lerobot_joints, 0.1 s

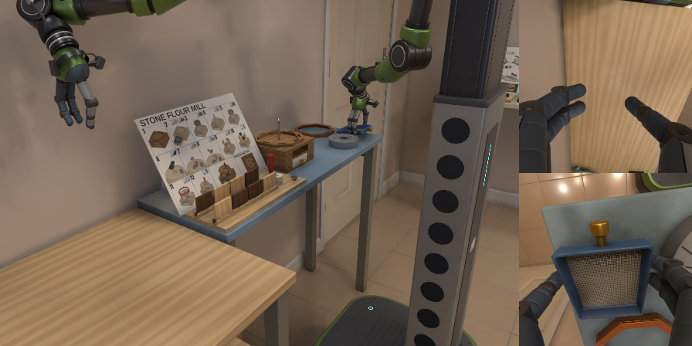R joints 31 3 72 -40 -60 -104, 408 -491 859, 0 0 -100, 2 100 0, 98, tips 0 -58 145, 12 57 146, -12 57 146. L joints 42 65 19 -28 -113 -46, 529 682 1155, 0 0 -100, -100 0 0, 46, tips 0 32 146, 12 -31 146, -12 -31 146. Torso joints 834. Base. Camera -346 1155 1387, 58 -72 -38, -79 -61 -3
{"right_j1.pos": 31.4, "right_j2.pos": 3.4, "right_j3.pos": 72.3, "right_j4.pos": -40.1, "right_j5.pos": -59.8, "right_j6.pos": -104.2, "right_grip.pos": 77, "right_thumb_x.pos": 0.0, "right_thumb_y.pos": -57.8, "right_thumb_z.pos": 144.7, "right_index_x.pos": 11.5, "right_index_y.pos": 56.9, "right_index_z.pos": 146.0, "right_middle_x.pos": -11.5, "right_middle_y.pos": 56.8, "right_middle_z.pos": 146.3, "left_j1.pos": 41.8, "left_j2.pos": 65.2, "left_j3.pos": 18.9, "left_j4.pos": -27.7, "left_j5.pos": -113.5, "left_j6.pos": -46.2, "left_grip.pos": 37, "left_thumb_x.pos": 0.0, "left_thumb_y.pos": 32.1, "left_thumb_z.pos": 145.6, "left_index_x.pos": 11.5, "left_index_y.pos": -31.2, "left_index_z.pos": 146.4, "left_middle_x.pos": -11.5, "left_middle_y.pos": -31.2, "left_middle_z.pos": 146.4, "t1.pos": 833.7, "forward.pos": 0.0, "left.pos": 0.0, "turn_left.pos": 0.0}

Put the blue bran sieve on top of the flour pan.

{"right_j1.pos": 27.6, "right_j2.pos": -3.4, "right_j3.pos": 84.6, "right_j4.pos": -38.9, "right_j5.pos": -66.3, "right_j6.pos": -105.0, "right_grip.pos": 63, "right_thumb_x.pos": 0.0, "right_thumb_y.pos": -23.8, "right_thumb_z.pos": 142.7, "right_index_x.pos": 11.5, "right_index_y.pos": 30.9, "right_index_z.pos": 146.0, "right_middle_x.pos": -11.5, "right_middle_y.pos": 32.8, "right_middle_z.pos": 146.3, "left_j1.pos": 41.8, "left_j2.pos": 65.2, "left_j3.pos": 18.8, "left_j4.pos": -27.7, "left_j5.pos": -113.4, "left_j6.pos": -46.2, "left_grip.pos": 37, "left_thumb_x.pos": 0.0, "left_thumb_y.pos": 31.7, "left_thumb_z.pos": 145.8, "left_index_x.pos": 11.5, "left_index_y.pos": -31.5, "left_index_z.pos": 146.7, "left_middle_x.pos": -11.5, "left_middle_y.pos": -31.5, "left_middle_z.pos": 146.7, "t1.pos": 833.8, "forward.pos": -0.1, "left.pos": -0.1, "turn_left.pos": 0.0}
